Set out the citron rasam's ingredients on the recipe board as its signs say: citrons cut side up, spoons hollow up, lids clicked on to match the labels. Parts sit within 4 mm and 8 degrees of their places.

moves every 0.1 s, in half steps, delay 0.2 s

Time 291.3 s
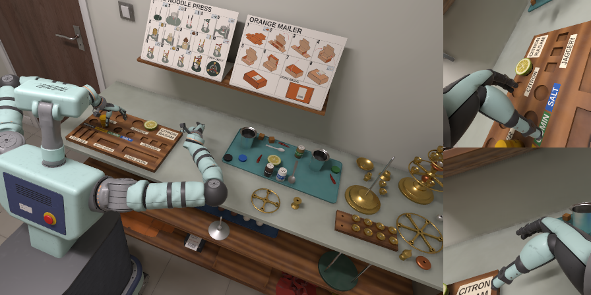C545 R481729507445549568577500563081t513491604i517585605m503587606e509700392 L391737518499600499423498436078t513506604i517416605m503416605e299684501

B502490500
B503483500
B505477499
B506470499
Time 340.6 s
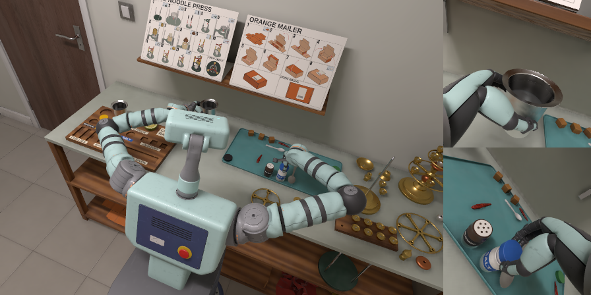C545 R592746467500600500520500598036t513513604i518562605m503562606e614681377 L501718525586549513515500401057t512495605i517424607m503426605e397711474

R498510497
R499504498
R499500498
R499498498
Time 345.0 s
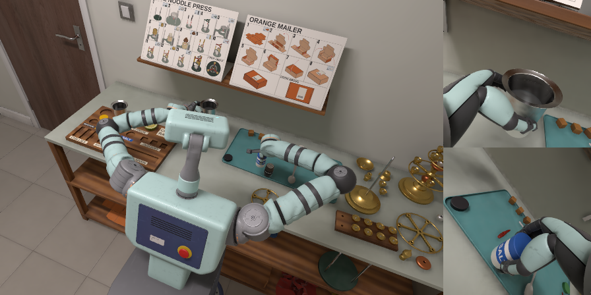C545 R556735472501600499520500598032t513515604i518560605m504559605e603671398 L501718525586549513515500401057t512495605i517424607m503426606e397711474

R410498557e427494586
R414510554
R419522551
R444538535
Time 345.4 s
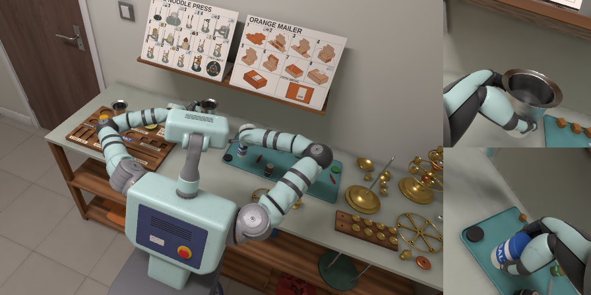C545 R539735484501600499520501598032t513515604i518560605m504559605e587669417 L501718525586549513515500401057t512495605i517424607m503426606e397711474

R473544518 Lt503472497
R492528505
hold
hold
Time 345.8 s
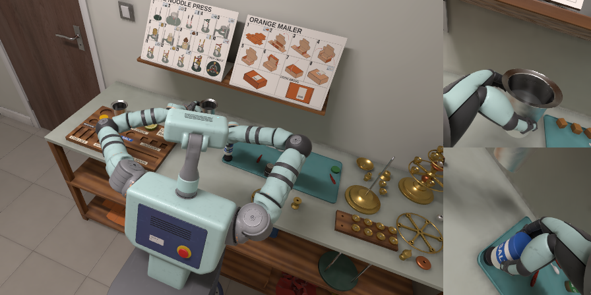C545 R528744491500600499520501598032t513515604i518560605m504559605e580674425 L501718525586549513515500401058t512495605i517424607m503426606e397711474

hold
hold
B500504500
B499512500
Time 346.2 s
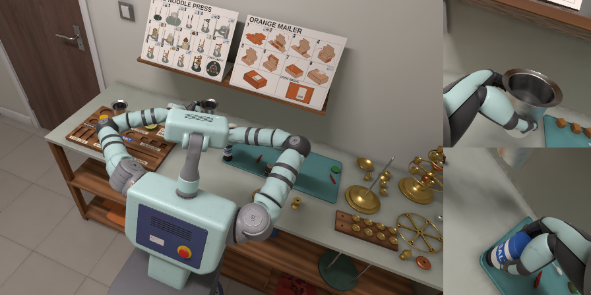C545 R528744491500600500520500598032t513515604i518560605m504559605e580674425 L501718525586549513515500401058t513495605i517424607m503426606e397711474

B497520500
B496528500
B496536501
B495543501
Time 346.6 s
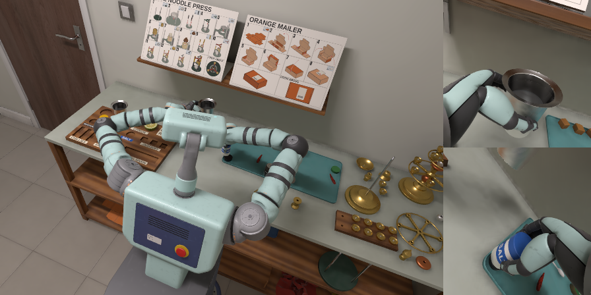C545 R522744492500600500520500598032t513515604i518560605m504559605e572674427 L495718527586549513515500401058t513495605i517424607m503426606e389711476

B494549501
B493555501
B493560501
B493563501
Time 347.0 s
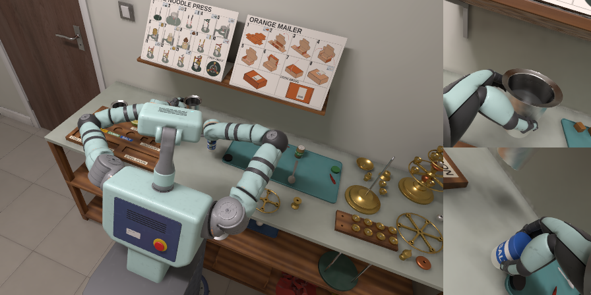C545 R502744497500600500519500598032t513515604i518560605m504559605e551674433 L475718532586549514516500401058t513495605i517424607m503426606e368711481

B492566501
B491568501
B492569501
Lt501472496 B492569501
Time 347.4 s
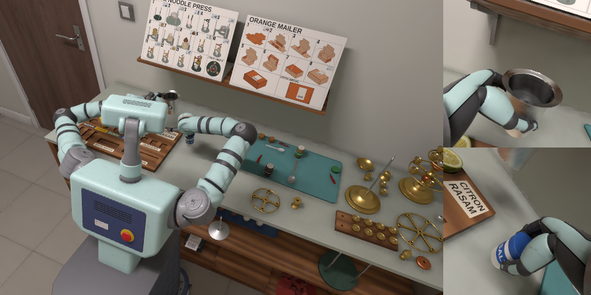C545 R474744505500600500519500598032t513515604i518560605m504559605e523674440 L447718539586549514516500401058t513495605i517424607m503426606e339711488

B492567501
B492565501
B493562501
B493557501
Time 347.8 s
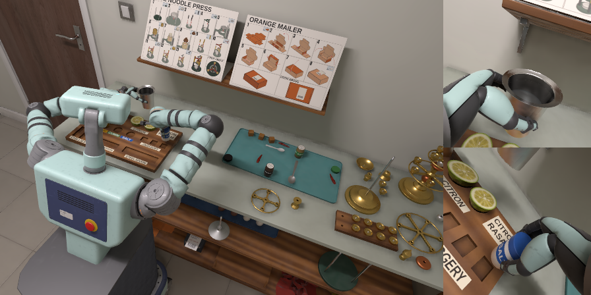C545 R444744512500600500519500598032t513515604i518560605m504559605e493674448 L416718547586548514516500401057t512495605i517424607m503426606e310711496

B493552501
B494546501
B495540501
B496533501
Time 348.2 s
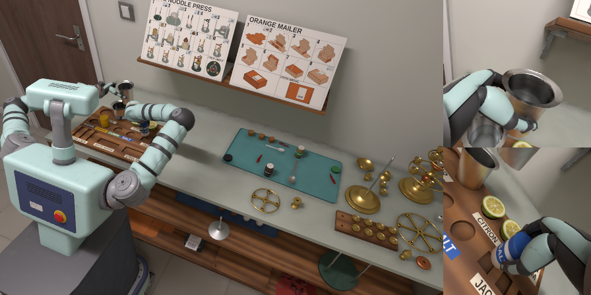C545 R419744518500600500519500598032t513515604i518560605m504559605e470674454 L392718553586548514516500401057t512495605i517424607m503426606e287711501

B497525500
B498516500
B499508500
hold
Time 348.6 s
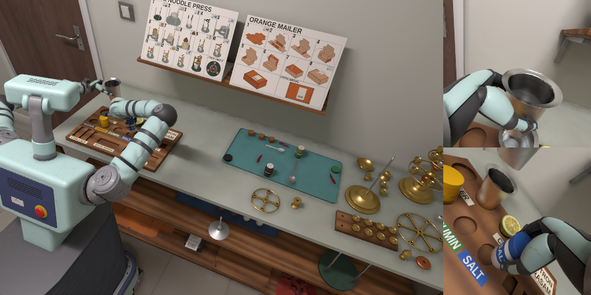C545 R405744522500600500518500598032t513515604i518560605m504559605e459674457 L378718556586548514517500401057t512495605i517424607m503426606e275711504

hold
hold
hold
L496494498
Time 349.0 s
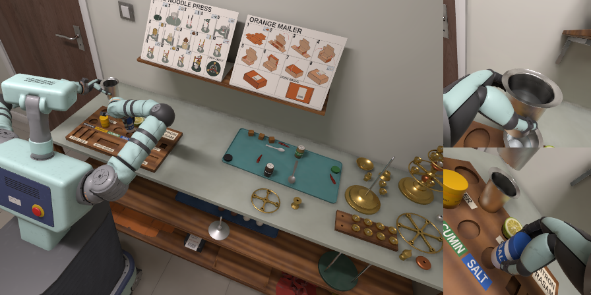C545 R406744522500600500519500598032t513515604i518560605m504559605e458674457 L378718556586549514517500401057t512495605i517424607m503426606e274711504

L489486502
L478478507
R502496496 L461480514
L447492521
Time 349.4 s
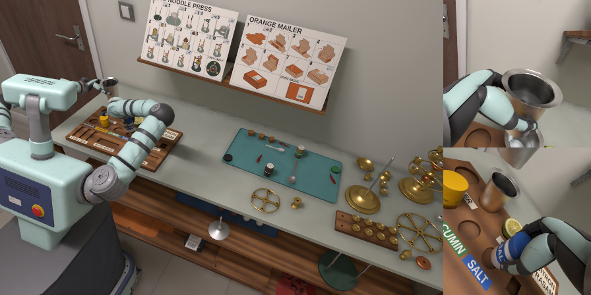C545 R405744522500600500518500598032t513515604i518560605m504559605e458674457 L376717557586549514517500401057t512495605i517424607m503426606e273709503

L445516522
L451538520
L467558512500502500500
L483568504
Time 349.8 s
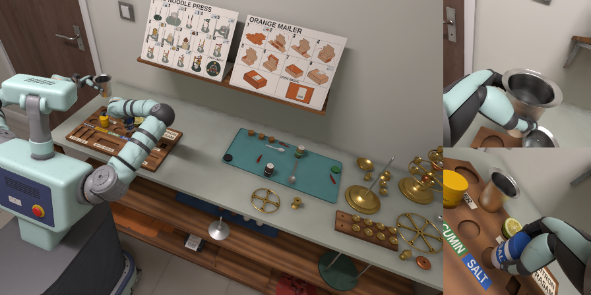C545 R405744522500600500518500598032t513515604i518560605m504559605e458674457 L365719562586548514516500401057t512495605i517424607m504426606e265708498

L493568500
L499564498
L501552497e507532500
L501536497
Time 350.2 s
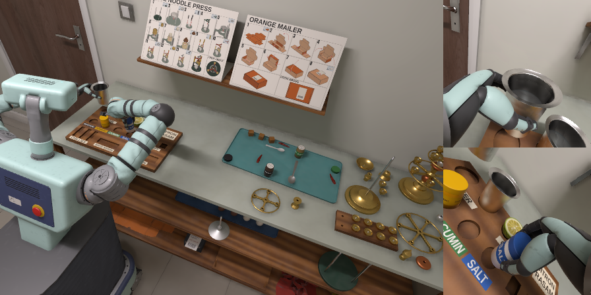C545 R405744522500600500518500598032t513515604i518560605m504559605e458674457 L361736564586548513515500401057t512495605i517424607m504426606e263716496

L499516496
hold
hold
hold
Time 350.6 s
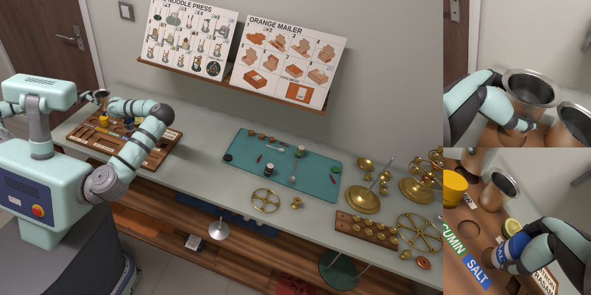C545 R405744522500600500518500598032t513515604i518560605m504559605e458674457 L361741563586548513515500401057t512495605i517424607m504426606e264719495

hold
hold
L502496496
hold
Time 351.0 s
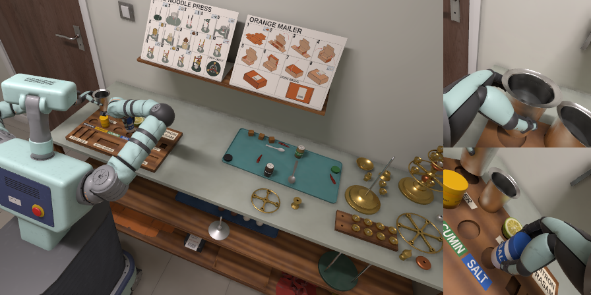C545 R405744522500600500519500598032t513515604i518560605m504559605e458674457 L361741563586549513515500401057t512495605i517424607m504426606e264719495

hold
L501494497
hold
Ri499489497m500494499 L501498497
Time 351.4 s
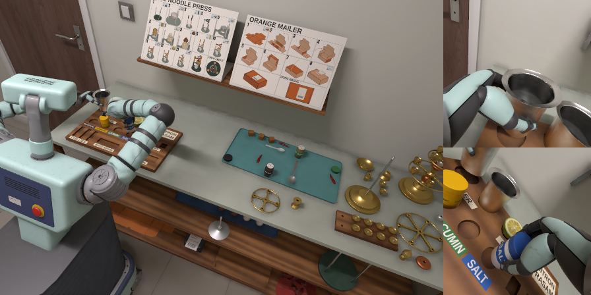C545 R405744522500600500518500598032t513515604i518560605m504559605e458674457 L361741563586549513515500401057t512495605i517424607m504426606e264719495

L499514496502500503500
L497528492502500506500
L498530494499500506500
L501522494499500503500
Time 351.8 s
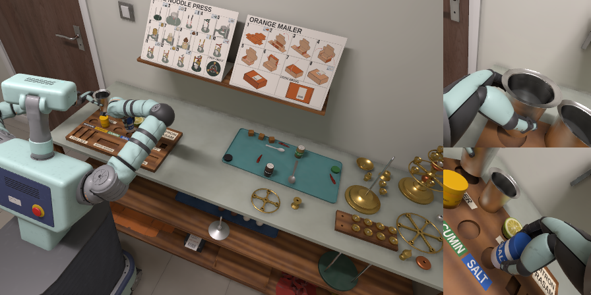C545 R405744522500600500518500598032t513515604i518560605m503559606e458674457 L361744563586550514515500401057t512495605i517424607m504426606e264721495

L502516496
L501514497
hold
hold
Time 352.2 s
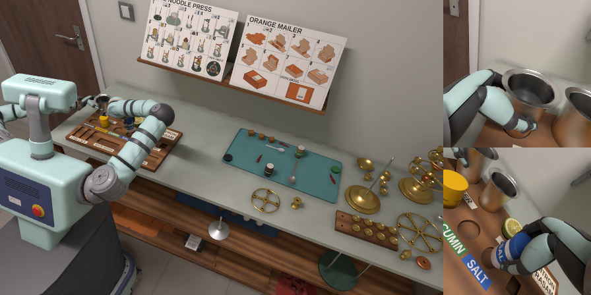C545 R405744522500600500518500598032t513514604i518560605m503559606e458674457 L361750563585551513515500401057t512495605i517424607m504426606e265724494

L501496497
hold
Lt501479498i500508501m500512499
Lt500493500i500503500m500504500
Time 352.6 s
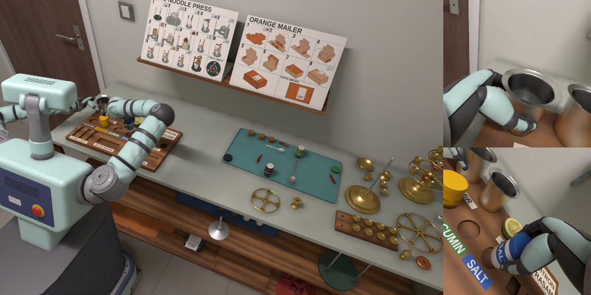C545 R405744522500600500518500598032t513514604i518560605m503559606e458674457 L361751563585551513515500401057t512495605i517424607m504426606e265725494

Lt500501500i500499500m500499500
Lt500501500i500499500m500499500
Lt500501500i500498500m500498500
Lt500502500i500498500m500498500
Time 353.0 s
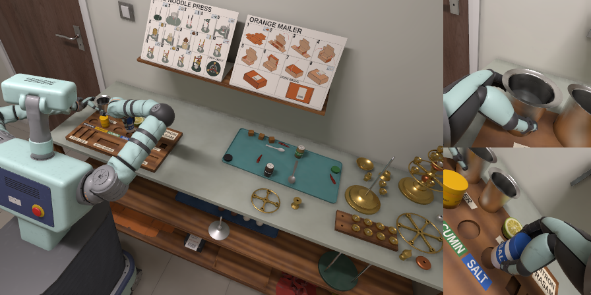C545 R405744522500600500519500598032t513514604i518560605m503559606e458674457 L361751563585552513515500401061t512497605i517422607m503424606e265724494

Lt500507500i500496499m500493500
Lt501510499i500494499m500489500
L498496497i500493498
L482490495i500494498m500495499
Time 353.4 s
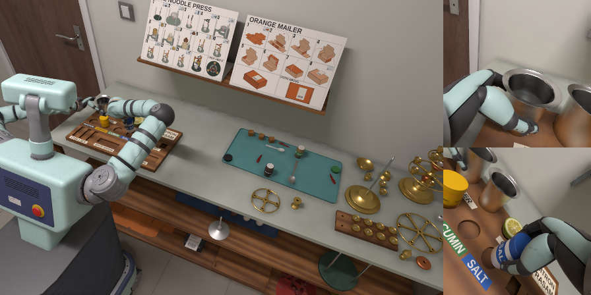C545 R405744522500600500518500598032t513514604i518560605m503559606e458674457 L361751563585551513515500401073t512504605i517418606m503417606e265724494

L463482491
L440470482500502507500t500502500
L426460472498502516500
L441454450495502532500
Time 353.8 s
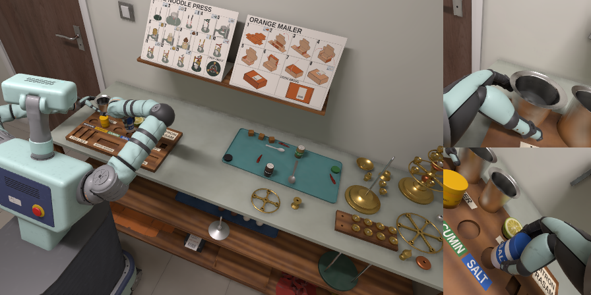C545 R405744522500600500518500598032t513514604i518560605m503559606e458674457 L355749562584552513515500401080t513508604i517413604m503413605e258718491

L467448431492502550500t500495501i500506501m500503500
L497448423492502558500t500489501i500512501m500509500
L524452427491502559500t500488501i500515501m500512500
L548456438489502560500t500490500i500512500m500512500
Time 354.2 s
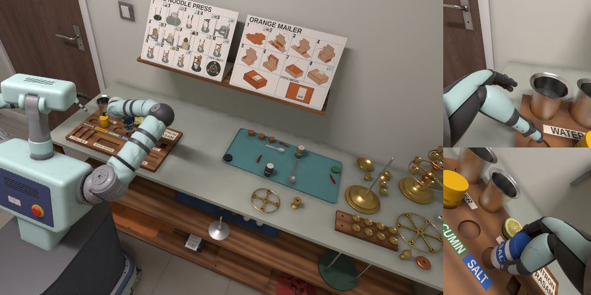C545 R405744522500600500519500598032t513514604i518560605m503559606e458674457 L344740551567574511515501401080t513507604i517415605m503414605e254698486

L565458453489504560500t500493500i500511500m500512500
L573462488492504558500i500506500m500512500
L573468519495504554500t500499498i500505500m500505500
L556478535495504544500t500494499i500504500m500505500
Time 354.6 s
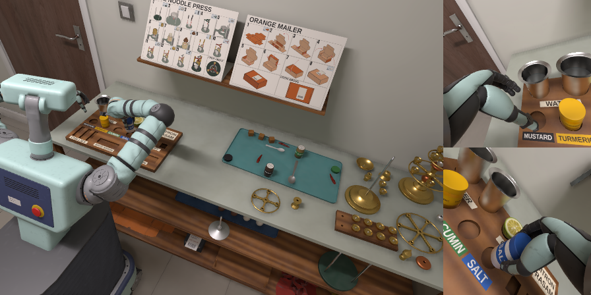C545 R405744522500600500519500598032t513514604i518560605m503559606e458674457 L353732540529596503513499401051t513494606i517431605m503429605e274697503

L536486536496502531500t500499500i500502500m500501500
L516492521501500516500t501490499i500508499m500506499
Lt500497500i500501500m500501500
Lt500495500
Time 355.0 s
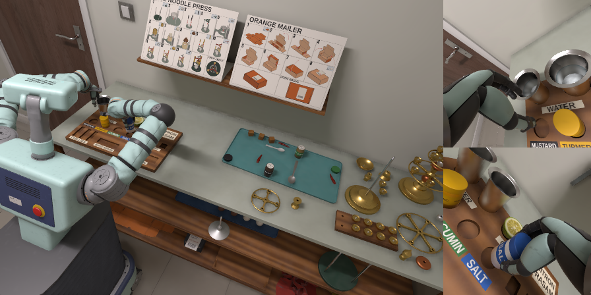C545 R405744522500600500518500598032t513514604i518560605m503559606e458674457 L363729547500600499512499401042t513491605i517436605m503435605e292694510

L499498498500502500500t500493500i500503500m500502500
Rt500517497 Lt500498500i500499500m500499500
hold
Lm500499500
